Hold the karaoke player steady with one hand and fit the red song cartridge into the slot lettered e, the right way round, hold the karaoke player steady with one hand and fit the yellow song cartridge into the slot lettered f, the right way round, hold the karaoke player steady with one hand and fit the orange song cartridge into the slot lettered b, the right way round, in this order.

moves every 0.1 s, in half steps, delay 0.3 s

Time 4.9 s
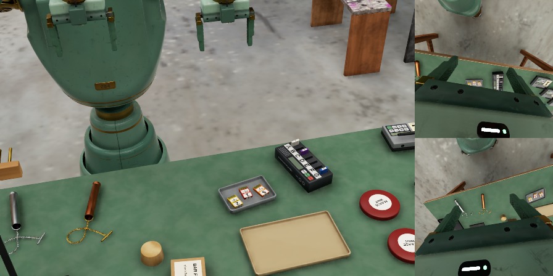C539 R427651521500600501599500514110e356603532 L505672555500600501599500514110e551628610

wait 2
L500500497497500500500
L504502492
L506502485494498499500
R498498501 L510504480490498500500
L514506475487498500500
L519506469484496499500
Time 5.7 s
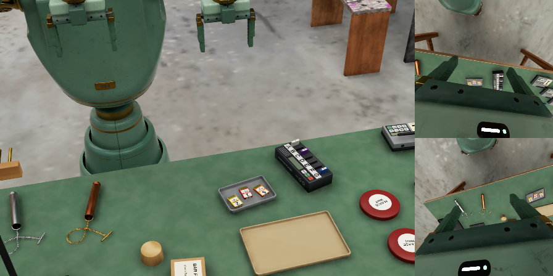C539 R427651521500600501599500514110e356603532 L506672554500600499599500515110e551628610

L524506462483496498500
L527506460480496497500
L534506455476496495500
L541506452474496492500
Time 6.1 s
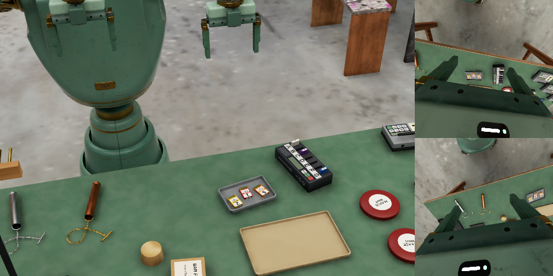C539 R427651521500600501599500514110e356603532 L509673548501599489599501517110e551631610

L548504447473496490500
L555502447470494490500
L562498446468494487500
L566488444464494482500
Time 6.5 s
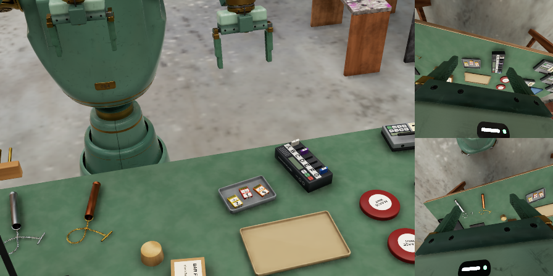C539 R427651521500600501599500514110e356603532 L517675538506596473598499520110e552635612

L561468435460496480500
L553446424453500480500
L542424416446504478500
L537404415443508473500
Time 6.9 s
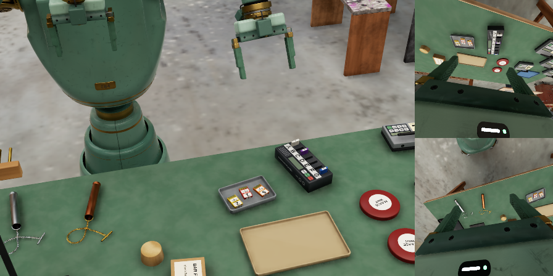C539 R427651521500600501599500514110e356603532 L531674525517586451597494524110e552640615

L528390420442512468500
L519382429442518466500
L510376440443522460500
L499372451444524454500
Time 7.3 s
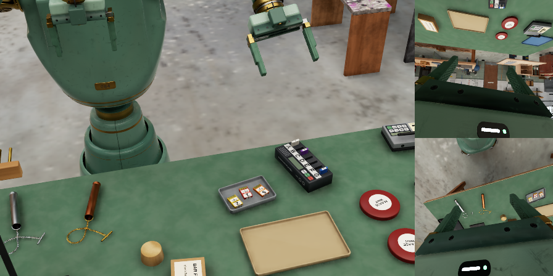C539 R427651521500600501599500514110e356603532 L540657507527557423596486524110e552640615

L484374462446526448500
L468380474450528443500
L453390487456530438500
L442406496460532433500
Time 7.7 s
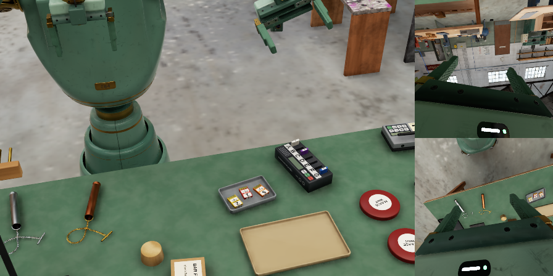C539 R427651521500600501599500514110e356603532 L542631494524514404592465518110e552639613

L432426503465532429500
L426452508472530426500
L426476510478528424500
L428500511484528422500
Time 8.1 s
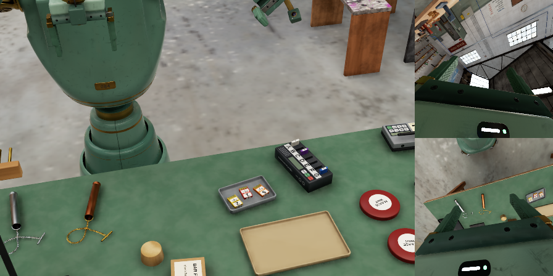C539 R427651521500600501599500514110e356603532 L533612491503482402575435515110e552639612

L433524510490526420500
L440540510496524421500
L446556508503524420500e500494483
L458570504510522423500e500496480
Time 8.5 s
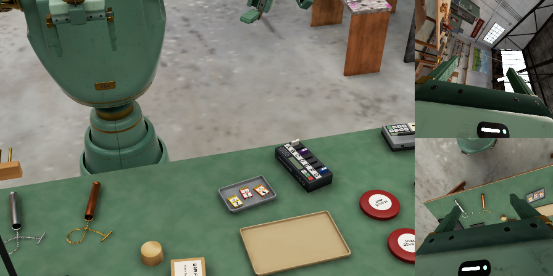C539 R427651521500600501599500514110e356603532 L518606492469475408532406515110e552639610

L478580501514518428500e499496478
L497582502518514430500e499494481
L518584504523508433500e497494480
L534580502524502438500e497492482
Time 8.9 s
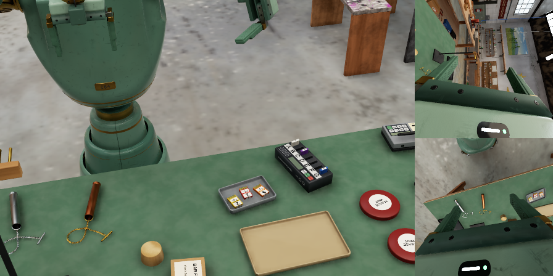C539 R427651521500600501599500514110e356603532 L507619494445502416477404513110e552638607

L548574504524498442500e497494480
L559564506525496447500e497496480
L566554508526492451500e497496482
L567544510525488454500e496492481
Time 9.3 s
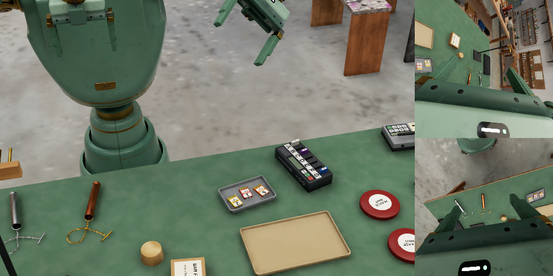C539 R427651521500600501599500514110e356603532 L512638494453545424430429501110e551637603

L567536513525486459500e497496482
L565526514522484466500e497498482
L562520516520482470500e496496485
L558514517518482474500e498498487
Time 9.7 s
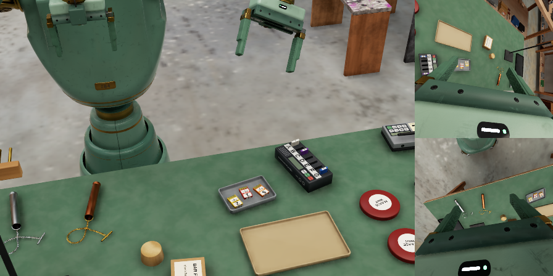C539 R427651521500600501599500514110e356603532 L526650496478571433410459485110e551636600

L550510517516484478500e497498490
L545506517516484481500e498498487
L539502516512484483500e497498490
L531502515510486487500e498500491
